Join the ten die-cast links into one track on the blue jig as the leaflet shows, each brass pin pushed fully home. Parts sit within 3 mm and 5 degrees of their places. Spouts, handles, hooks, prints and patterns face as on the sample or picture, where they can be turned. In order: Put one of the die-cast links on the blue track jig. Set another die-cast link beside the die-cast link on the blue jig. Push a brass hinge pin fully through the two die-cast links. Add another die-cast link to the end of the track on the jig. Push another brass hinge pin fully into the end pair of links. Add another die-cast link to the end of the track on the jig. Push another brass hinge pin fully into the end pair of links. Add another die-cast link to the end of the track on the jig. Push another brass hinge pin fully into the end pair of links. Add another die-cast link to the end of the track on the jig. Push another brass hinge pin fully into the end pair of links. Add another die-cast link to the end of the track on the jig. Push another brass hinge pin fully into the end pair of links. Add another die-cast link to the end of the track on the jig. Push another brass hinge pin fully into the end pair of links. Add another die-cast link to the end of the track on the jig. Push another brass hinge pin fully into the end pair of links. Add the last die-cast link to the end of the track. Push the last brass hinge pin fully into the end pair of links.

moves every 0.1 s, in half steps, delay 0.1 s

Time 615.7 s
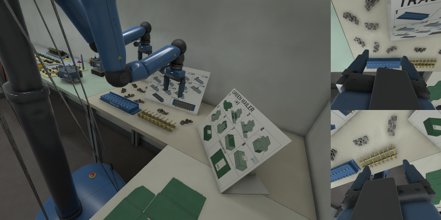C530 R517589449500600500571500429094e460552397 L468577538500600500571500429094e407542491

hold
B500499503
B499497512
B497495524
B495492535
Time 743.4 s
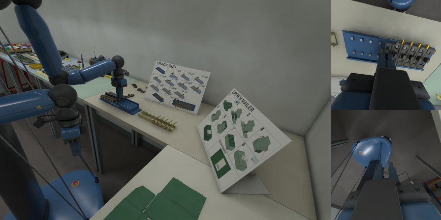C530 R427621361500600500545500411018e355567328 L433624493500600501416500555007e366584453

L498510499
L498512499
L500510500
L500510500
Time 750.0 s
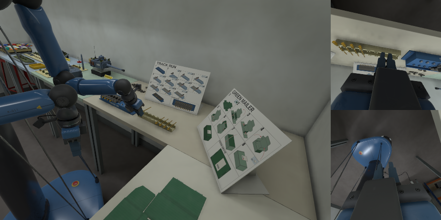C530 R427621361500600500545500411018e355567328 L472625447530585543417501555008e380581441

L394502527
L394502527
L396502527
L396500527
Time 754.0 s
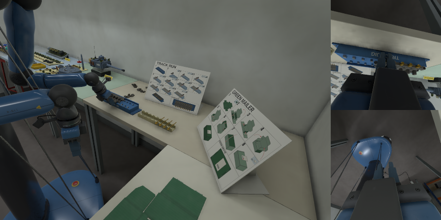C530 R427621361500600500545500411018e355567328 L423633485528585545416499554009e328581441

hold
L502500501502500501500
hold
hold
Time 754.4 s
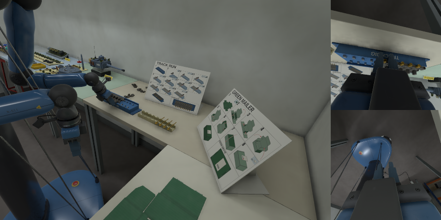C530 R427621361500600500545500411018e355567328 L423633485528584545416499554017e328581441

hold
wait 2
L496484494
L492466488498498499511
L489448485497494497500
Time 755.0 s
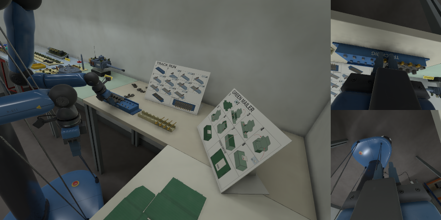C530 R427621361500600500545500411018e355567328 L423631484528584546416499554017e328581441

L490438488494486493500
L498444506481464487500
L508458529471442481500
L519478548466426477500
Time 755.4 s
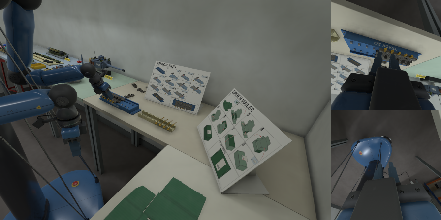C530 R427621361500600500545500411018e355567328 L421619483527586543409508541028e328581441

L525496558462418475500
L526502563464416476500
L526500563467414479500
L524500560468412482500
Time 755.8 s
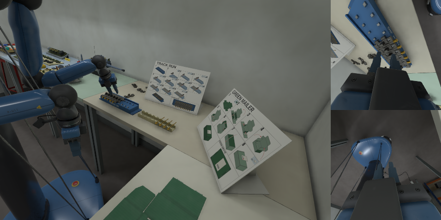C530 R427621361500600500545500411018e355567328 L426617495520592533407529477028e344584442

L524500560470410484500
L526502561471410487500
L526500561472410489500
L526500561475408493500
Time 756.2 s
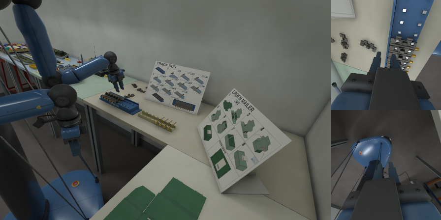C530 R427621361500600500545500411018e355567328 L431617508513597521448525418028e362585452

L526502561478408496500
L524508560479408499500
L525518558480408501500
L522536555482414504500
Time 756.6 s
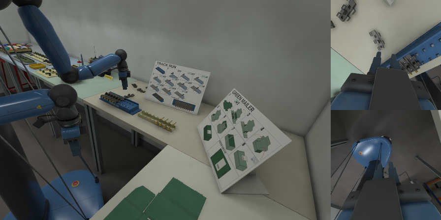C530 R427621361500600500545500411018e355567328 L437618522506599510516509402028e376581465

L519548546486428503500
L511542528493454502500
L504528512497478501500
L500512504
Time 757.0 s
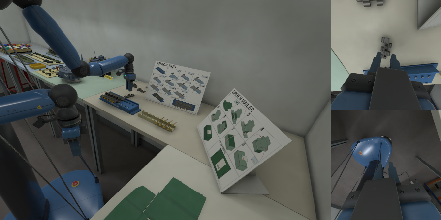C530 R427621361500600500545500411018e355567328 L441627532500600500563500423028e384575476

L500502500
hold
hold
L501512498
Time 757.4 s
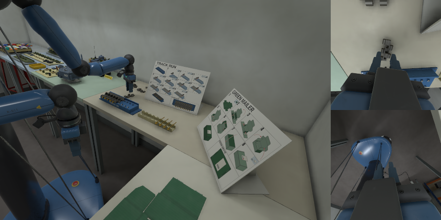C530 R427621361500600500545500411018e355567328 L441629532500600500566500425028e385575476

L500522494
L500526494
L500526496
L499522497
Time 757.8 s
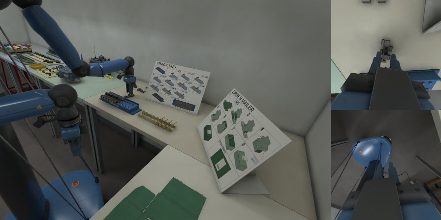C530 R427621361500600500545500411018e355567328 L441633531500600500566500425028e384575476

L500514500
hold
hold
L500500500500502500472
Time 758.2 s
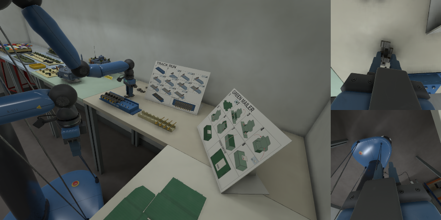C530 R427621361500600500545500411018e355567328 L441637531500600500566500425028e384575475

hold
hold
hold
hold
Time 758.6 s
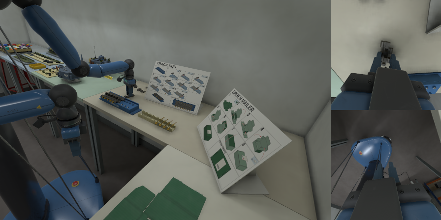C530 R427621361500600500545500411018e355567328 L441637531500600500565500424019e384575475

hold
hold
hold
L499488497
L500474494500498500500
